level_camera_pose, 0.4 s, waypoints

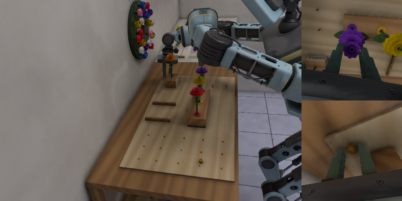R 24 717 1423, -10 97 -22, 90 0 -43, 25. L 185 529 1152, 0 100 0, -40 0 -92, 31. Base. Camera 1545, -5 53 85, 99 10 0
R506679606490597478590500457025 L546632538500600500460500408031 B500500500

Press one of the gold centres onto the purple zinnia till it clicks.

R506679606489597478591500458025 L546635538500600500460500408030
